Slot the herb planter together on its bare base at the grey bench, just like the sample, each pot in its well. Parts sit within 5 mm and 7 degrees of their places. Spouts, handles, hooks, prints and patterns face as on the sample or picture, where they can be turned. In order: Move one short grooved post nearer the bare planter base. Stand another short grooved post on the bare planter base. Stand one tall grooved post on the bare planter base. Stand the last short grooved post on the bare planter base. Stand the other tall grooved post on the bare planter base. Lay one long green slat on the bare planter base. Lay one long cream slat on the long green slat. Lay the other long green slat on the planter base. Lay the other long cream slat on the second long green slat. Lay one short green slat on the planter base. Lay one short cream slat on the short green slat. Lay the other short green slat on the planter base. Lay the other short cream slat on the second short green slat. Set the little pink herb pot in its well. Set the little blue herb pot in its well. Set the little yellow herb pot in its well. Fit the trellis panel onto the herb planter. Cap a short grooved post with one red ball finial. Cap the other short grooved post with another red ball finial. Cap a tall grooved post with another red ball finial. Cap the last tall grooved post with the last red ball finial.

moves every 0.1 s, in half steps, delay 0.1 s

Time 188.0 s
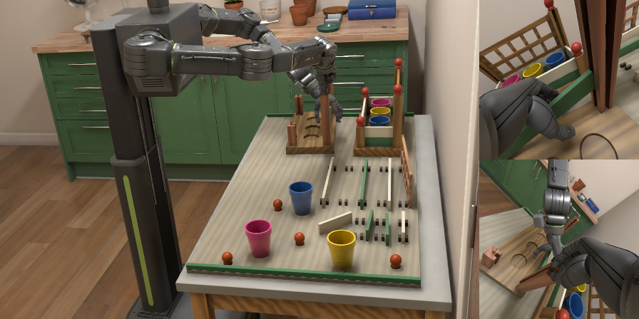C524 R554660729503600503516496599004t512532604i519547604m505549605r492535551l482534547e500607653 L559695751497596472402502517056t512491604i517417606m504428605r490426602l477429592e493616816

L500514496t500496500m500505500r500505500l500505500
Lt500496500m500505500r500505500l500505500
Lt500497500m500505500r500505500l500504500
Lt500497500m500505500r500505500l500505500
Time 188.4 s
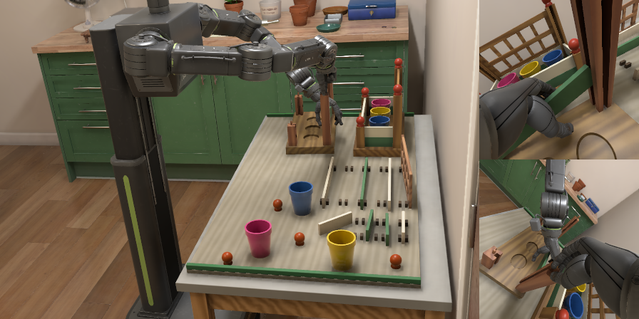C524 R554660729503600503516496599004t512532604i519547604m505549605r492535551l482534547e500607653 L559697750497596472402502517050t512487604i517413605m504434605r490432602l477435592e494618815

Lt500497500m500505500r500505500l500505500
Lt500497500m500504500r500505500l500505500
Lt500497500m500504500r500505500l500505500
Lt500497500m500504500r500505500l500505500
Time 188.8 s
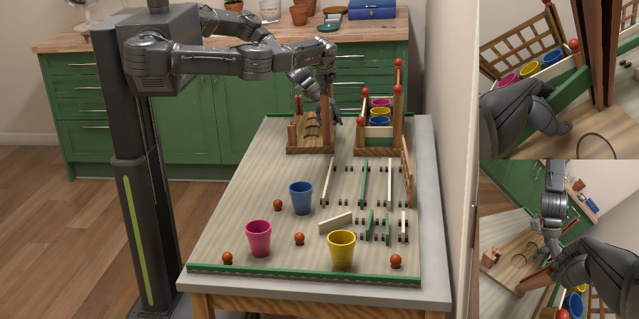C524 R554660729503600503516496599004t512532604i519547604m505549605r492535551l482534547e500607653 L559697750497596472402502517045t512484604i517413605m504439605r490438602l477440592e494618815

Lt500497500m500504500r500505500l500505500
Lt500497500m500504500r500505500l500505500
Lt500497500m500504500r500505500l500505500
Lt500497500m500504500r500505500l500505500
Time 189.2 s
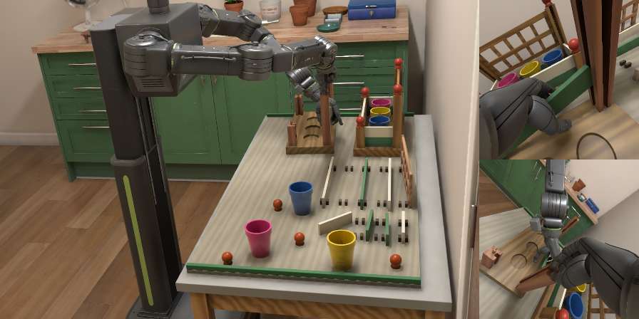C524 R554660729503600503516496599004t512532604i519547604m505549605r492535551l482534547e500607653 L559697750497596472402502517039t512480604i517413605m504445605r490445602l476447592e494618815

Lt500496500m500504500r500505500l500506500
Lt500496500m500504500r500506500l501506500
Lt500496500m500504500r500506500l501506500
Lt500497500m500504500r500506500
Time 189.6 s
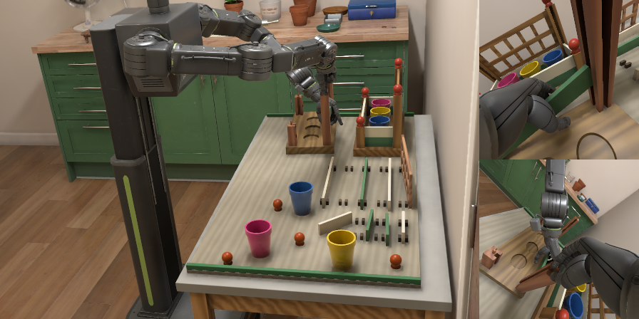C524 R554660729503600503516496599004t512532604i519547604m505549605r492535551l482534547e500607653 L559697750497596472402502517033t513476604i517413605m504449605r490451602l476453592e494618815

Lt500496500m500505500r500506500l500500499
Lt500496500m500505500
Lt500496500m500505500
Lt500496500m500505500
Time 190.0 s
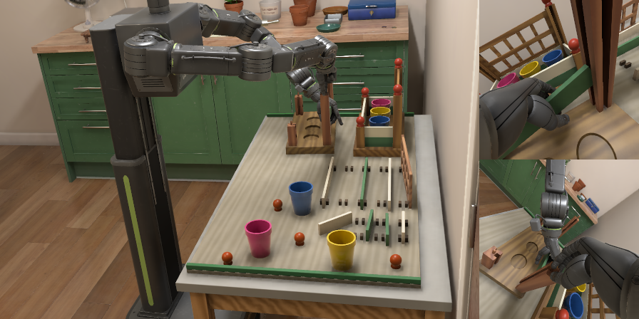C524 R554660729503600503516496599004t512532604i519547604m505549605r492535551l482534547e500607653 L559697750497596472402502518024t513471605i517413605m504455605r490457603l476453592e494618815

Lt500496500
Lt500496500
Lt500496500
Lt500496500
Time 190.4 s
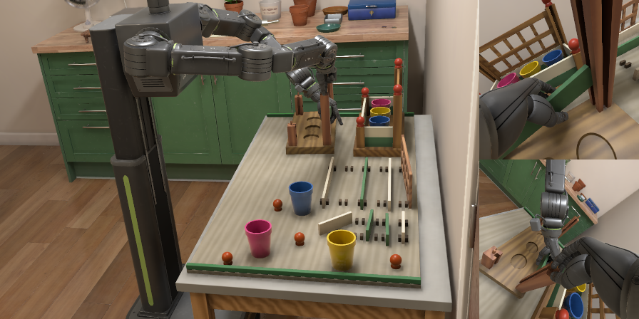C524 R554660729503600503516496599004t512532604i519547604m505549605r492535551l482534547e500607653 L559697750497596472402502518018t513467605i517413605m504459605r490458602l476453591e494618815

Lt500497499i500502501r500485500l501487500
Lt501487495i500508502m500503498r500484500
Lt503478489i500514503m500507497
Lt503474485i500515502m501509495l500497500
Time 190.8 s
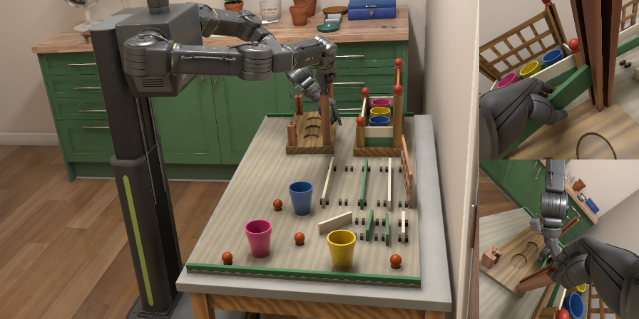C524 R554660729503600503516496599004t512532604i519547604m505549605r492535551l482534547e500607653 L559697751497596472402502518011t513462604i517418606m504459605r490445603l477442592e494618815

Lt503478487i500511501m501507496l500501500
Lt502483490
R498516501 Lt501486491m500502499
Rt502509497m500498500
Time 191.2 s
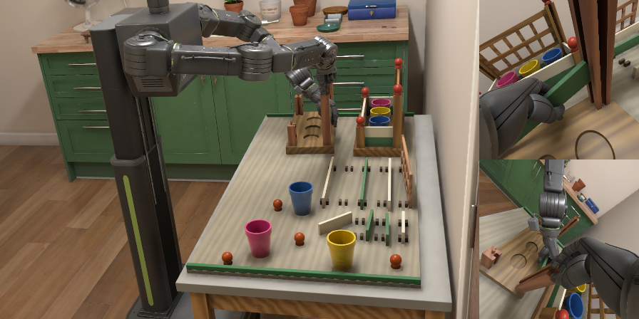C524 R555660730503600503516496599005t511530604i519547604m505549604r492535551l482534547e500607653 L558698751497596472402502517000t515454600i517431608m505465602r490442603l477441592e493618815

R497518499t502510497i500499500m500497500
Rt503511497r500500499l501500499 Lt501486492
Rt503513496i500498500m500496499
Rt503514495m500495499r500500498l500500499 L500500500
Rt503515495i499498499l500500499 Lr500501500
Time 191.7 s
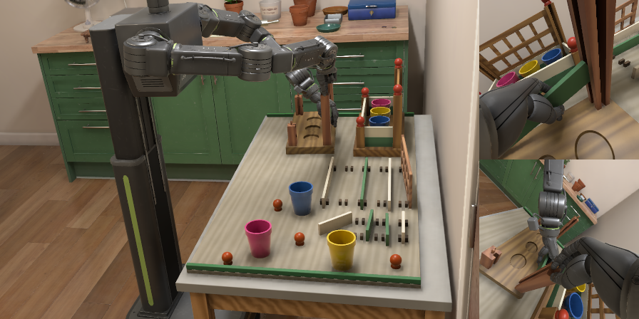C524 R555660729503600504516496599004t511531604i519545604m505549604r492535550l482534546e500607653 L558698750497596472402502518000t514454599i517432608m503465602r490442603l477442592e493618815

R496518502 Lm501503498
Rt503517494i499498499m499493498r500501499l500501499 Lt501490494i500501500m501504498
Rt503518493i500498499l500501499
L506494499
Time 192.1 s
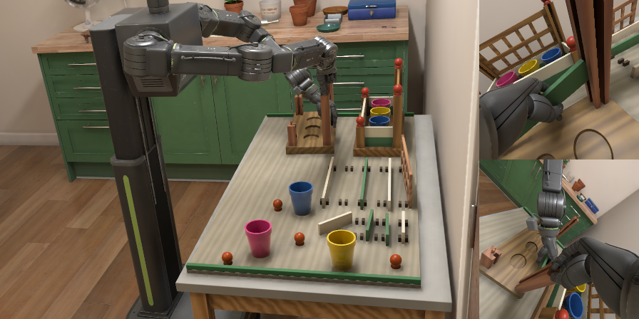C524 R555660730503600504516496599003t511531604i518544603m505549604r492536549l482535544e500607653 L558698750497596472402502518000t514451598i517432608m504465602r490443602l477442592e493618815

Rt503517494r500500498l500500499 L511490499t501491495
Rt503516494i500501500m500494498l500500499 L513486500
L513486500
Rt503515495i500501501m500494499 Lt501487493
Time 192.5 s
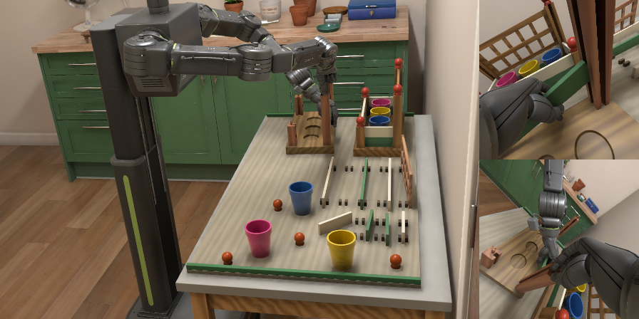C524 R555660729503600504516496599003t511531604i519543602m505549603r492536547l481535543e500607653 L558698750497596472402502518000t514454600i517432608m504466602r490443602l477442592e494618815

Rt504516494 L509490500500500500500t501485491
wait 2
Rt503513495m500495499r499501500
Rt503512496i500501500 L509486500498500501500
Rm500496499 L509484500
Rt503513496 L509482500496500502500
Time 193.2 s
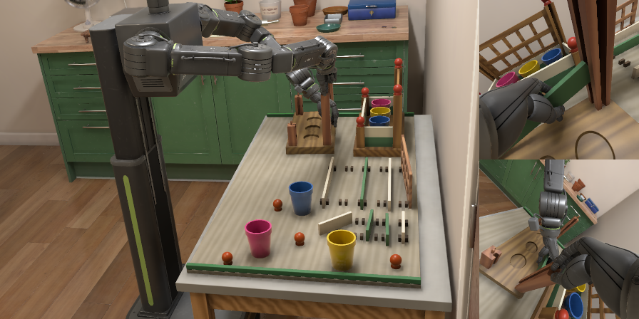C524 R555660730503600504516496599003t511531604i519544603m505549604r491536547l481535543e500607653 L559697750497596471402502518000t514454600i517432608m504466602r490443602l477442592e494617815

Rt503514495i500499500m500494499 L503488501t500492495m500501499l500501500
Rt504517494i500498499m500492498 L502490499495500503500t500496498l500502500
Rt504517493i500497499 L501488497495500503500
L502490499495500503500t501495497l500501500
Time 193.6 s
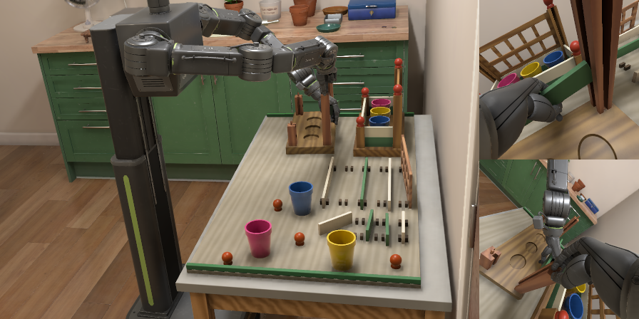C524 R555660730503600504516496599002t511532604i519544603m505551604r491536547l481535543e500607653 L560695751495595469402501518000t513450598i517432608m504466601r490443602l477442592e494616815

Rt503516494 L500490500495500503500t502493496
Rt503515494i500501500m500492498 L500490500t503489493m500501500l500499500
Rt503514494 L499490498496500502500
Rt503513495m500493498 L501492497
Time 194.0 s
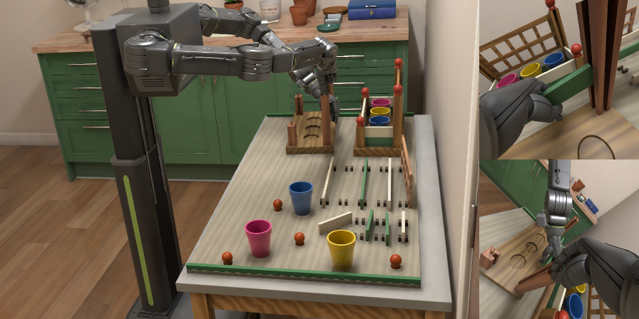C524 R555660730503600504516495599001t511532604i519542602m505551604r491536547l481535543e500607653 L560694751494594467402500519000t513450598i517432608m504467601r490443602l477443592e494615816

Rt503514495 Ll500501500
Rt503516494i500499500m500491498 Lt503490494
Rt504518492m500490497
hold
Rt503517494m499491498 L501494497497498499500
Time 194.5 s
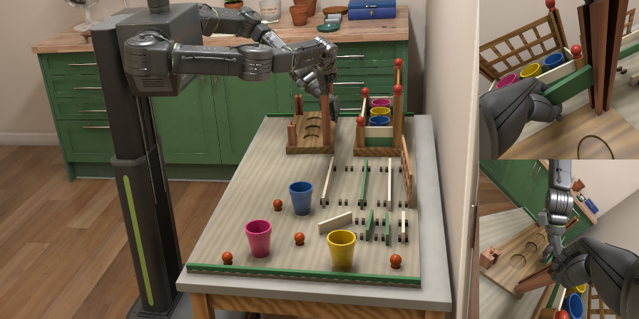C524 R555660730503600504516495599002t512532604i519542603m506551604r491536547l481535543e500607653 L560694751493594467402500519000t513450598i517432608m504467601r490443602l477443592e494615816

Rt503516494 L501494497494496501500
L498496496492496502500
Rt503513495i500501500m500492498 L498496496488496503500
Rt503512496i500502501m500493499 L498496496486496504500
Rt503511496 L500496496486496504500
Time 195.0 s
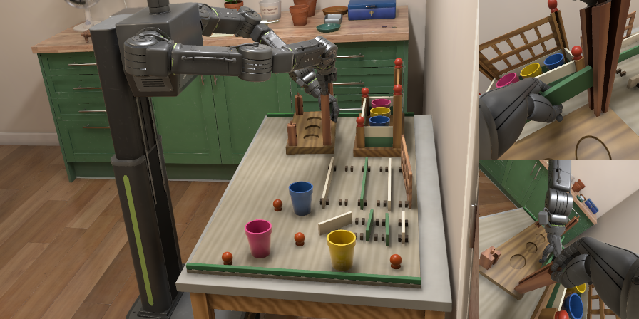C524 R555660730503600504516495599001t511533604i519543602m505551604r491536547l481535543e500607653 L559693750492592462402499518000t513450598i517432608m504467602r490443602l477443592e493615816

L500496496487496506500
Ri500501500 L500496496487496506500
L500494496488496503500t503489493
hold
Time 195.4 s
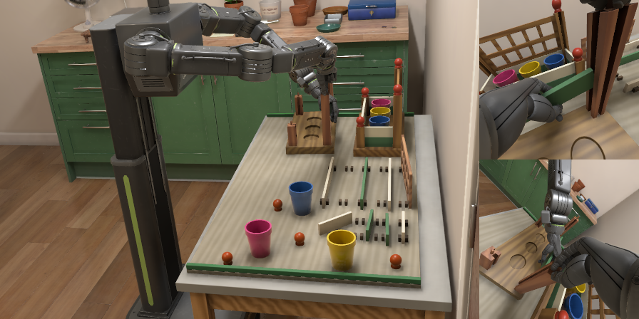C524 R555660730503600504516495599002t511533604i519544603m505551604r491536547l481535543e500607653 L559693750490590457401497517000t513451598i517432608m504466602r490443602l477443592e494614816

Rt503512496
Rt503514494i500499499m500492498
hold
Rt503515494i500498500m500491498
Rt504518492i499497499m500490497
Rt504520491i499497499m500489497 L501494497495498503500
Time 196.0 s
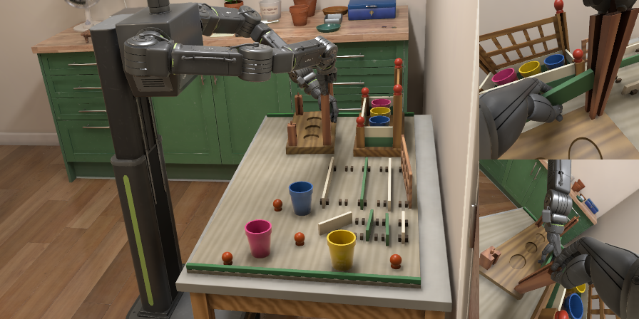C524 R555660730503600504516495599002t511532604i519543603m505551604r491536547l481535543e500607653 L558693750490588454401497516000t513451598i517432608m504466602r490443602l477443592e493614816

Rt504519492 L500492496491500504500l499500500
Ri500499500m499490497 L498492496488500503500
Rt503518493 L497492495488498503500m501502499
Rt503516493i500501500 L497492495488498503500l501499500
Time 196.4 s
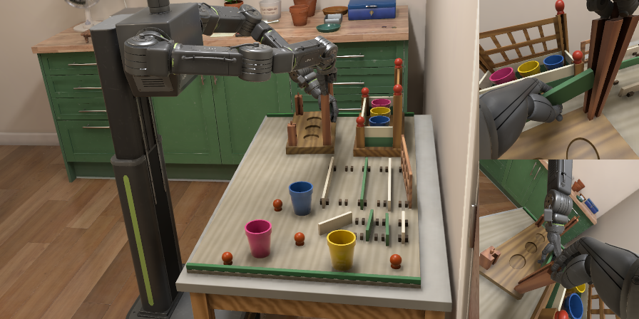C524 R555660730503600504516495599001t511533604i518542602m505551604r491536547l481535543e500607653 L558693749488586450401496517000t513450598i517432608m504466602r490443602l476443592e494613816

Rt503515494m500491498 L497492495487498506500
Rt503514494m500492498 L498492496489498505500l501500500
Rt503515494 L499494498491498504500t502490494l500501500e509490496
Rt503516493m500491497 L499496498
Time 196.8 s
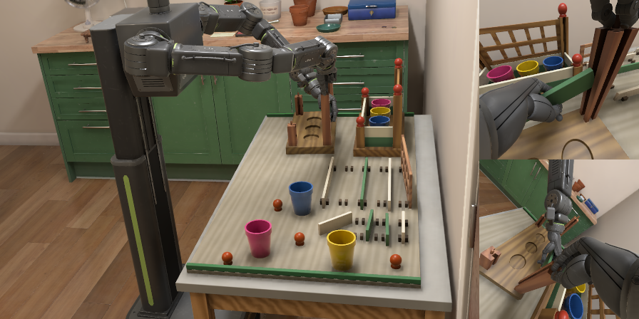C524 R555660730503600504516495599002t511533604i518543602m505551604r491536547l481535543e500607653 L558692748486582445402494516000t513449597i517432608m504466602r490443602l477442592e495611816

Rt504518493i500499500m500490498 Lm501503498
Rt504519492i500498500m500489497
hold
Rt503518492
Rt503515494i500501500m499490498
Rt503514494m499491498 L497496499499496503500
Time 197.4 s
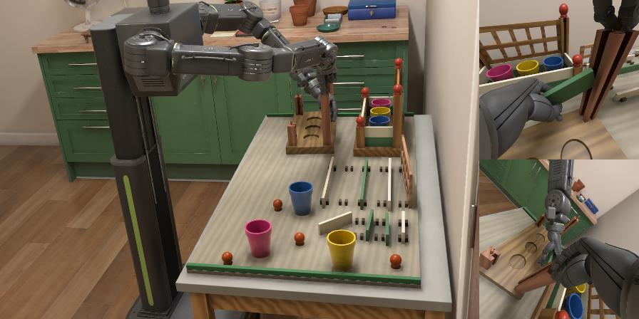C524 R555660730503600504516495599001t512533604i518542603m506551604r491536547l481535543e500607653 L558691748486581444402494516000t513449598i517432608m504466602r490443602l477443592e496610816

Rt503513495 L497498499500496504500
L495498498501494506500
Rt503514494 L495500498501494506500t502491495
Rt503515494 L495498498501494506500
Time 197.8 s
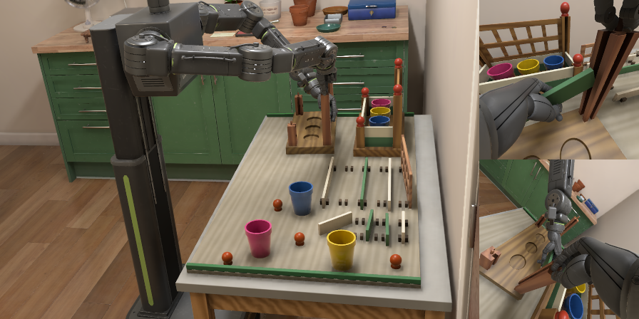C524 R555660730503600504516495599001t511533603i518543603m505551604r491536547l481535543e500607653 L557691749485581444401492515000t513449597i517432608m504466602r490443602l477443592e496610816

L496498500r500501500
Rt504516494i500499500m500490498 L497498499502496504500i500501500m501504498
L499500498501498502500
hold
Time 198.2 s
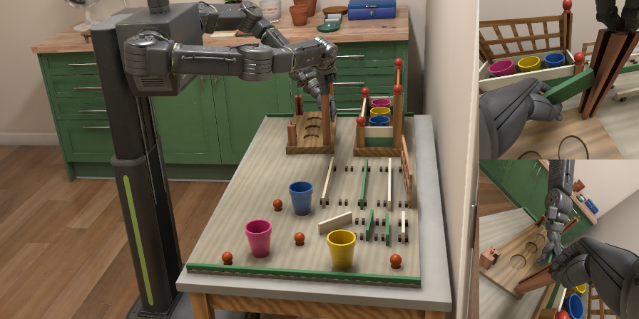C524 R555660730503600504516495599001t511533604i518543603m505551604r491536547l481535543e500607653 L556691749484581444401489512000t514449598i517433608m504466602r490443602l477443592e495610816

Rt503515494m500491498 L499498498t501492495l501501500
Rt503513495i500501500 Lm501505497
Rt503512495i500502500m500492498 Ll501500500
Rt503511496 L499500498502500504500
Rt503512496 L497500499503502505500e509490496
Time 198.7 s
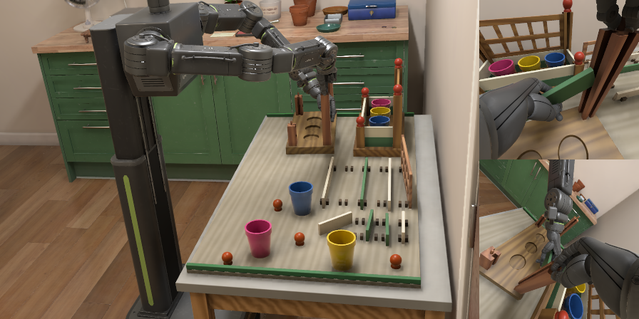C524 R555660730503600504516495599002t511533604i518543603m505551604r491536547l481535543e500607653 L556691749484581444401489512000t514449597i517433608m504466602r490444602l478443592e495610816

Rt503515494i500499500m500491498 L497502499503502507500
Rt503517492i500498499m499490497 L498502501503502507500
L498504501506502508500t500493496l499501500
Rt503517493 L498504501
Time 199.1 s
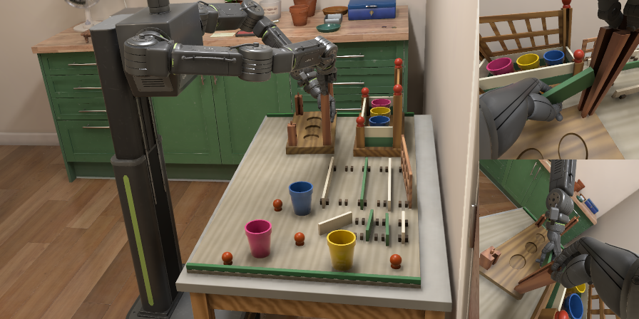C524 R555660730503600504516495599001t511533603i519543602m505552604r491536547l481535543e500607653 L556692749480582446402484513000t514448597i517433608m504466602r490444602l478443592e497609815

Rt504518492i500499500m500489497 L499504503504500505500t500494496
Rt505521490i500497499m500487496 L499504503l501499500
Rm500488496 L501504502
Rt504520491i500499499 Lt499495497
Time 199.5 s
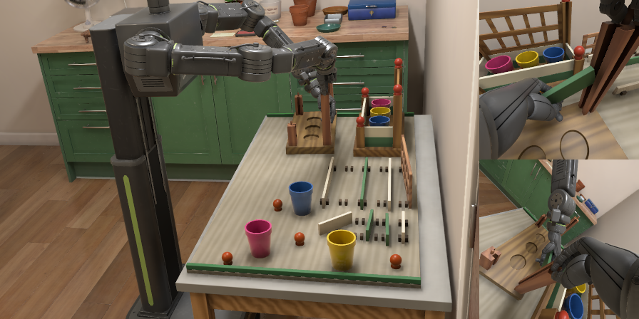C524 R555660730503600504516495599001t511533603i519542602m504552604r491536547l481535543e500607653 L556692749478583448403482513000t514447596i517433608m504467602r490444602l477444592e497609815

Rt504518492i499500500m500489497 L500502500l499500500
R497518497 L497502499500498500500
L499502498500500500500
L499502498t500495497
